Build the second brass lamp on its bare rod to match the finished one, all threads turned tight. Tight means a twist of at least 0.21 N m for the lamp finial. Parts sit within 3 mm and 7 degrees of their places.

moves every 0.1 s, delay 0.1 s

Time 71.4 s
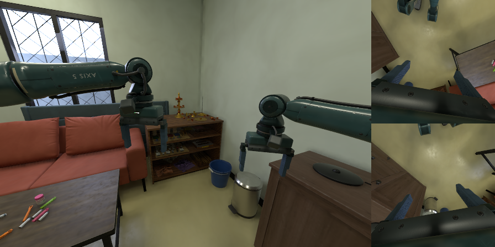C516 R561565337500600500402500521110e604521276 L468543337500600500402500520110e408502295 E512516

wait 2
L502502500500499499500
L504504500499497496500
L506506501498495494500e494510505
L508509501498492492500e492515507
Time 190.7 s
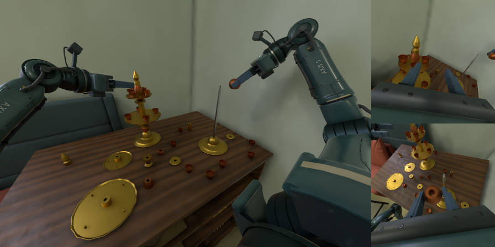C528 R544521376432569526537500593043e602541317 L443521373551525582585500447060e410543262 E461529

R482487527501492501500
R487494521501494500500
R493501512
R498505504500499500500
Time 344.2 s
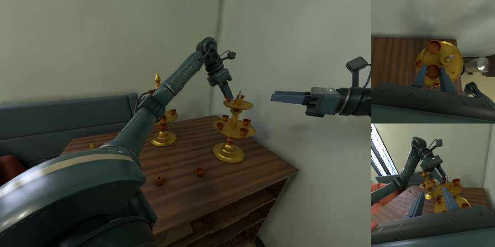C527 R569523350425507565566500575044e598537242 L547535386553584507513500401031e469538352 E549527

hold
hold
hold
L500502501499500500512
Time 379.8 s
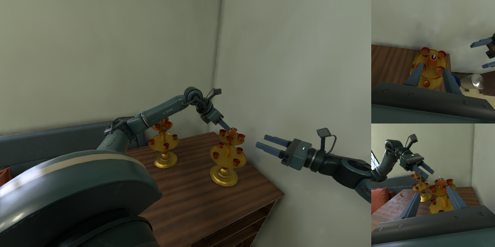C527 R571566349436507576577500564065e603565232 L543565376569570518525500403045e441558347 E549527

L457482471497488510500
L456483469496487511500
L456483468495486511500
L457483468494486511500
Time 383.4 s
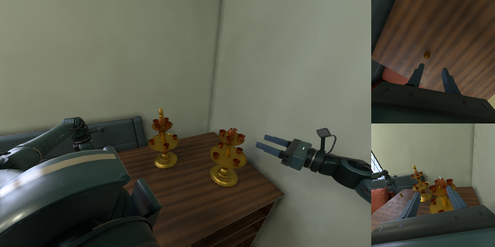C527 R571566349436507576577500564065e603565232 L382620374507600504570498428044e393558297 E549527

L494531513497494505500e511505523
L498524509499497503500
L501516506500499502500
L501510503
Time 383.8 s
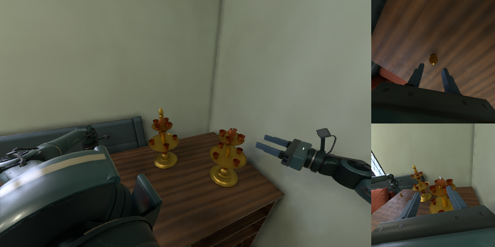C527 R571567349436507576577500564065e603565232 L380633378500600500574500433044e397560307 E549527

hold
L501501501
hold
hold
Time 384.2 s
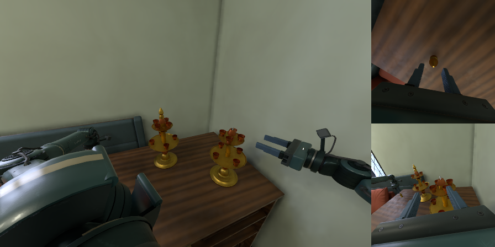C527 R571567349436507576577500564065e603565232 L380634379500600500575500433044e398561308 E549527

L500505500
L500510500
L500516501
L500520500
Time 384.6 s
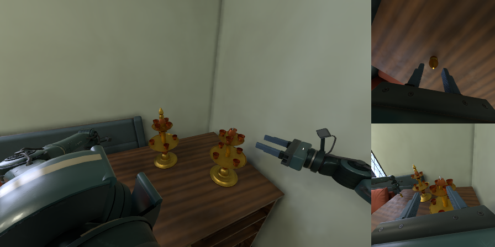C527 R571567349436507576577500564065e603565232 L380637379500600500574500433044e398562309 E549527

L499522500
L499522500
L499521500e507513505
L499519500
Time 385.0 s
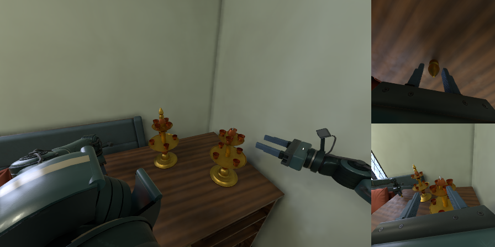C527 R571567349436507576577500564065e603565232 L380647379500600500574500433044e401565311 E549527

L499514499
L499509499
Le502506500
L500501500
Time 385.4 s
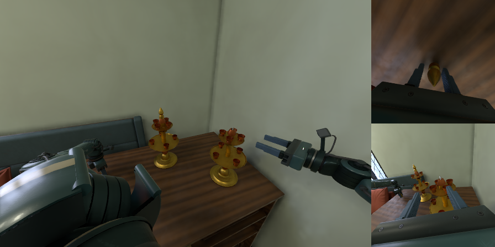C527 R571566349436507576577500564065e603565232 L380652378500600500574500433044e403569313 E549527

hold
L500500500500500500460
L500500500500500500460
L500500500500500500460
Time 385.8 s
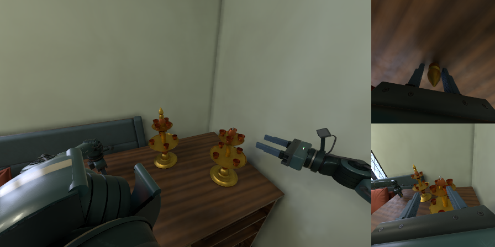C527 R571566349436507576577500564065e603565232 L380652379500600500574500433038e403570313 E549527

L500500500500500500466
hold
hold
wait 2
L500494500
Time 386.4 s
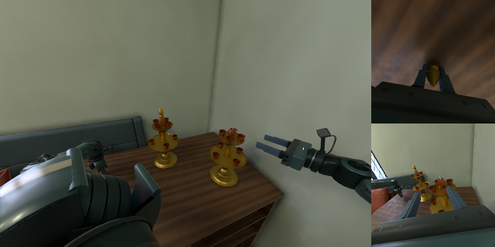C527 R571566349436507576577500564065e603565232 L380652379500600500574500433028e403570313 E549527

L502487500
L508476499500499500500
L516468497500497500500
L530467494500494500500e486488480
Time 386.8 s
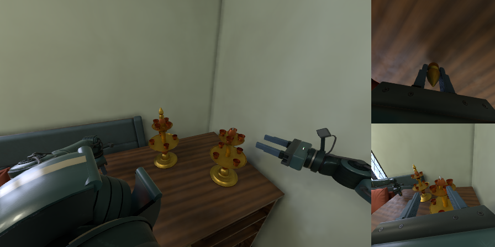C527 R571566349436507576577500564065e603565232 L382645378500600500575500434028e401567310 E549527

L542472491500492500500e489494480
L548476490500491500500
L550477490500490499500
L549477489499490499500
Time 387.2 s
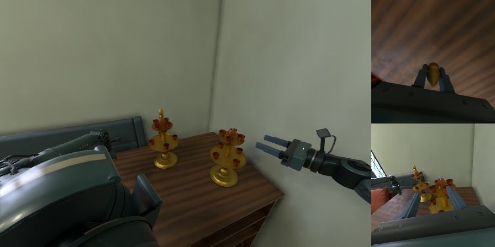C527 R571567349436507576577500564065e603565232 L400633374499600501583501444028e396563302 E549527

L550477489499490499500e498499496
L551477489500490499500e500502500
L550477490500490499500e502500505
L550477490500490499500e503498509
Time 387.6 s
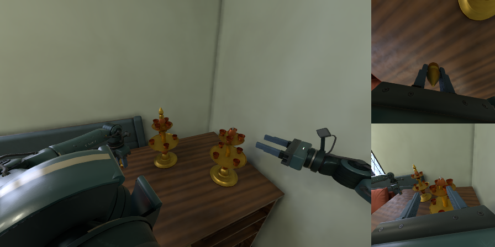C527 R571566349436507576577500564065e603565232 L420623370499600501590501456028e395561300 E549527

L551476490500490499500e505498514
L551477490499491500500e507497519
L551477491499491500500e509496523
L550477493500490499500e511492526
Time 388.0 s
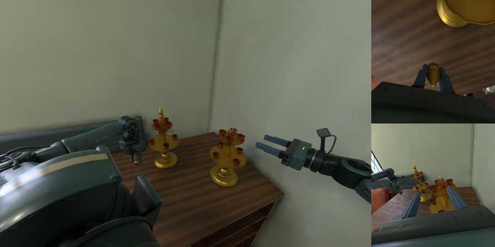C527 R571566349436507576577500564065e603565232 L442613365499600500595501469028e396560305 E549527

L551476494500490499500e515492530
L551475496500490499500
L551475498500490499500
L551476500500490500500
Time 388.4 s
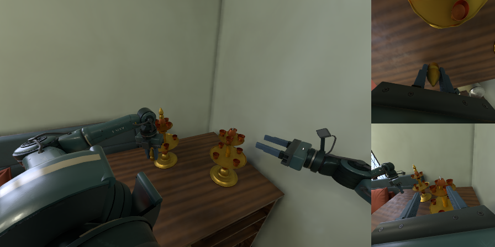C527 R571567349436507576577500564065e603565232 L463603363500600500599500484028e402556318 E549527

L552476502500490500500
L551476504500490499500
L551476506500490499500
L550476508500490499500
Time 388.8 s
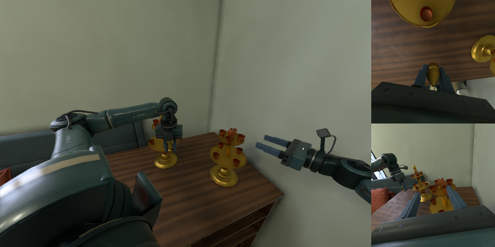C527 R571567349436507576577500564065e603565232 L485592365499600500600501499028e415545333 E549527

L550477509500491499500
L551476510500491499500e547471522
L550476510500491500500e547471517
L549475511500490500500e548474513
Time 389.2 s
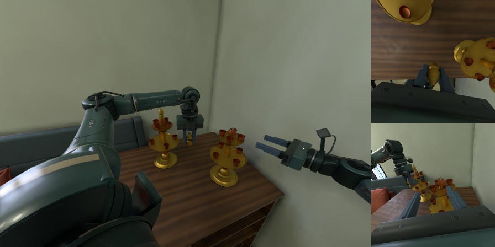C527 R571567349436507576577500564065e603565232 L506582369499600500599501513028e433533345 E549527

L550477511500490499500e550478510
L550477511500490499500
L550477511500491500500
L549477510501491500500
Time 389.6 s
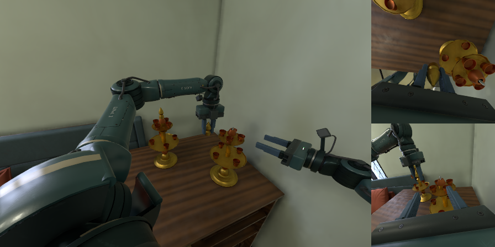C527 R571566349436507576577500564065e603565232 L527572374499600499596501527028e455524349 E549527

L548477510501491499500
L545479510500491499500
L540482509500492500500
L532489507501494500500
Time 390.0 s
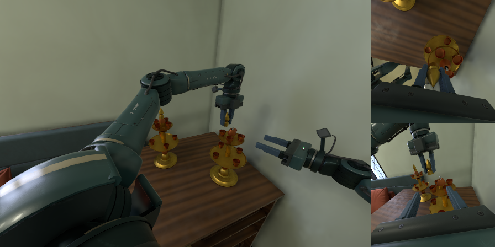C527 R571567349436507576577500564065e603565232 L547563379500600499592501540028e478518347 E549527

L524495505501496500500
L513502504500497500500
L505505503
L500504501
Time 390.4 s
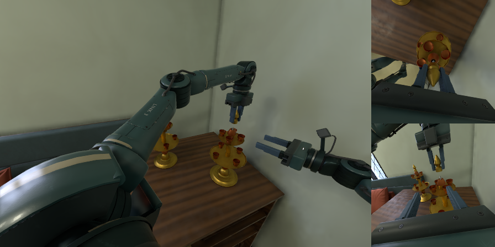C527 R571567349436507576577500564065e602565232 L555562381499600499589501546028e492519343 E549527

L499501500
hold
hold
L499504500
L499508499
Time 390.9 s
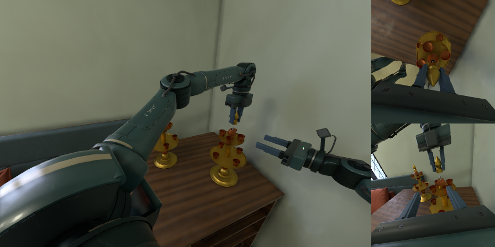C527 R571567349436507576577500564065e602565232 L555562381499600500589501545028e493519344 E549527

L499509499
L499507500
L500506500
L500506500
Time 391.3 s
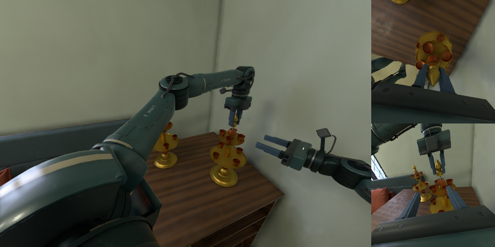C527 R571567349436507576577500564065e602565232 L555566381499600499589501545028e491520345 E549527

L500506499
L500505499
L500504500
L500503500
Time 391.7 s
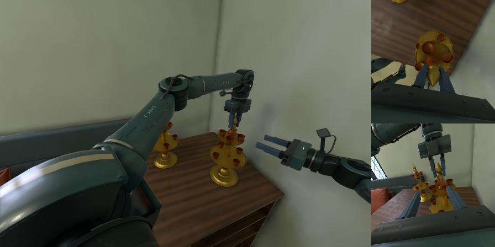C527 R571567349436507576577500564065e602565232 L555569381499600500589501545028e491522345 E549527

hold
hold
L499502500500523499500
L499502500500546499500
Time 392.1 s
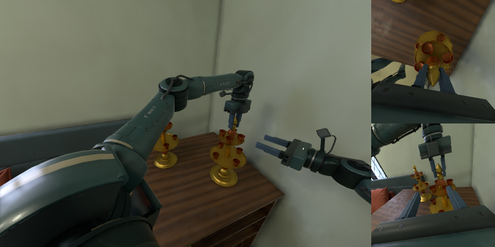C527 R571567349436507576577500564065e603565232 L555569381500600500590500543028e491522345 E549527

L499502500500555499500
L500502500500556499500
L500502500500557499500e499501501
L500502500500557499500
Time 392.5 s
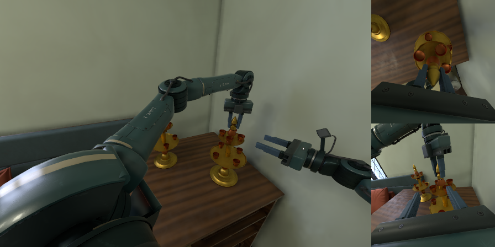C527 R571567349436507576577500564065e603565232 L555569381499600500594501465028e490523346 E549527

L500502500500557499500
L501502500499557499500
L501502499499557499500
L501502499499557499500
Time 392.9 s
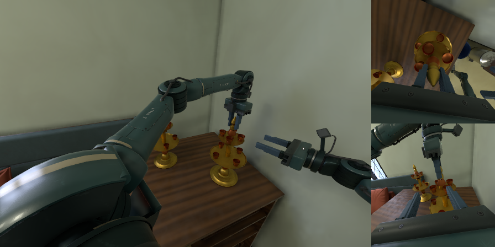C527 R571566349436507576577500564065e603565232 L555569381499600501537501407028e490524346 E549527

L501502499499557499500
L501502499499557499500
L501502498499557500500
L501502498499557500500
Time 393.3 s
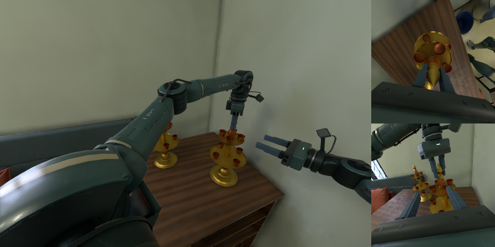C527 R571566349436507576577500564065e603565232 L555569381500600501467501406028e490525346 E549527

L501502498499557500500e500500499
L501502498499557500500
L500502497499557500500
L500502497499558499500
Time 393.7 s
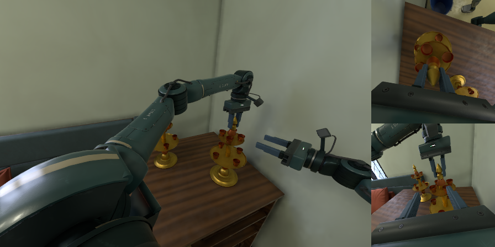C527 R571566349436507576577500564065e603565232 L555569382500600500405500470028e490525346 E549527

L500502497499557499500
L500502497500557499500
L500502497500558499500
L499502497499554499500
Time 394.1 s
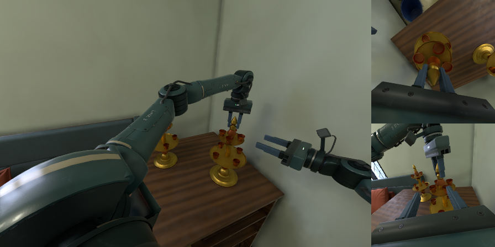C527 R571567349436507576577500564065e602565232 L555569381500600500414500550028e490526346 E549527

L499502497499534500500
hold
L499501498499503500500
hold
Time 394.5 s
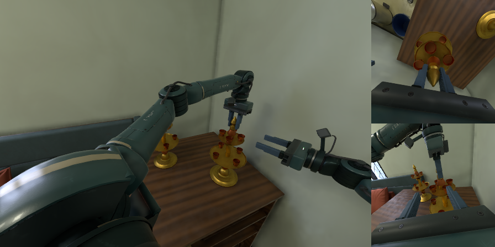C527 R571567349436507576577500564065e602565232 L555569381500600501440499580028e491527347 E549527

hold
L498502498499500500510
L498502498499500500509
hold
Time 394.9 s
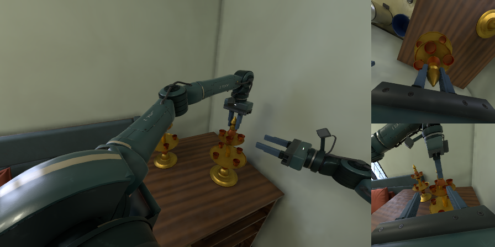C527 R571566349436507576577500564065e602565232 L555569381500600500441500580032e491527347 E549527

L500500499
L501500499500496500500
L501500500500477500500
L500500500500456500500
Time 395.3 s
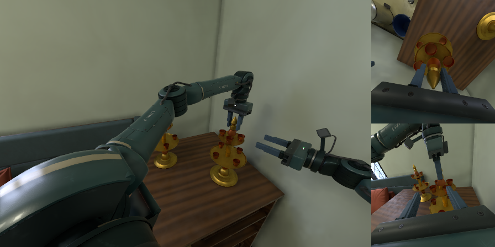C527 R571566349436507576577500564065e602565232 L555570381500600500436500577037e490527347 E549527

L500500500500446500500e498494499
L500500500500443501500
L500499500500443501500
L500500500500443500500
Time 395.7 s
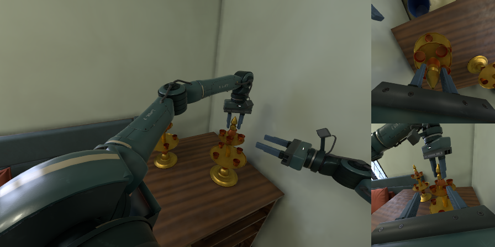C527 R571566349436507576577500564065e603565232 L555570381500600500400500508037e490526347 E549527

L500500500500444500500
L500500500500443501500
L500500500500443501500
L500500500500443500500
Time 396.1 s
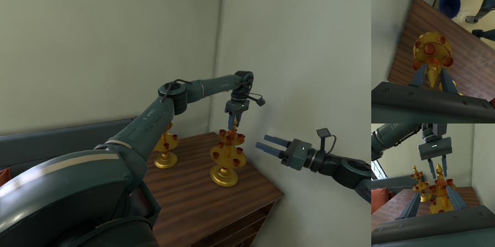C527 R571566349436507576577500564065e603565232 L555570381500600500420500440037e490525346 E549527

L500500500500443500500
L500500500500444500500
L500500500500444501500
L500500500500444501500
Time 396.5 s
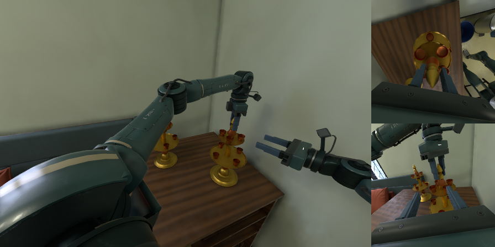C527 R571566349436507576577500564065e603565232 L555570381500600500501500400037e490525346 E549527

L500500500500443500500e500494499
L500500500500442500500
L500499500500443500500
L500500500500444501500
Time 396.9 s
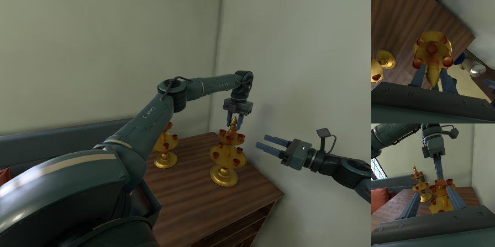C527 R571566349436507576577500564065e603565232 L555570381500600500576500435037e490523346 E549527

L500500500500444501500
L500500500500443501500
L500500500500443500500
L500500500500443500500
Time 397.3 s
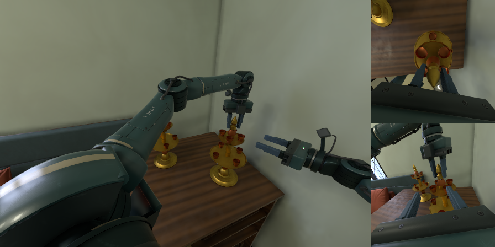C527 R571566349436507576577500564065e603565232 L555570381500600500599500512037e490522346 E549527

L500500500500443500500
L500500500500443501500e502494498
L500500500500444501500
L500500500500444500500
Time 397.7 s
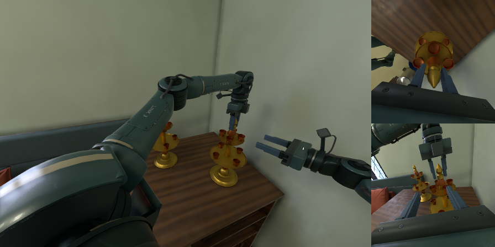C527 R571567349436507576577500564065e603565232 L555570381500600500558500582037e490521345 E549527

L500500500500443500500
L500500501499446500500
L501500500499467500500
L500500500500487500500
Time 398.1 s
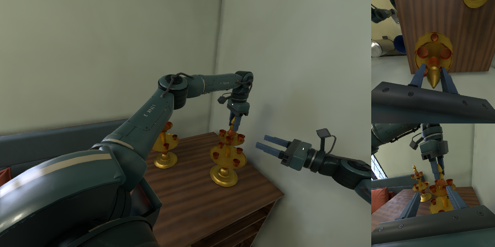C527 R571567349436507576577500564065e603565232 L555570381500600500484500599037e490520345 E549527

hold
L500500500500500500463
L500500500
hold
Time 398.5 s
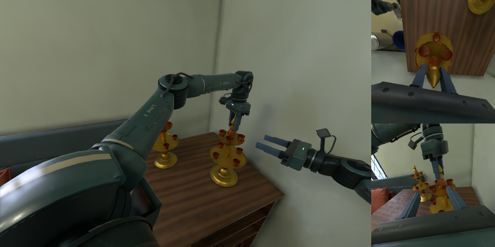C527 R571567349436507576577500564065e603565232 L555570381500600500479500598029e490520345 E549527

hold
L500500499500505500500
L500500499500524500500
L500500499500544500500
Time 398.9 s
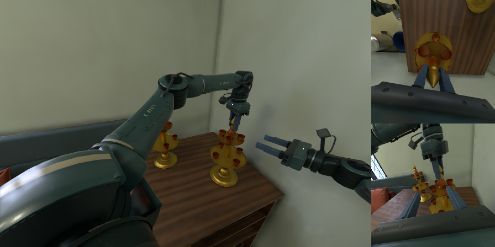C527 R571567349436507576577500564065e602565232 L555570381500600500485500599028e490520345 E549527

L500500499500555500500
L500500499500558500500
L500500499500558499500
L500500499500558499500
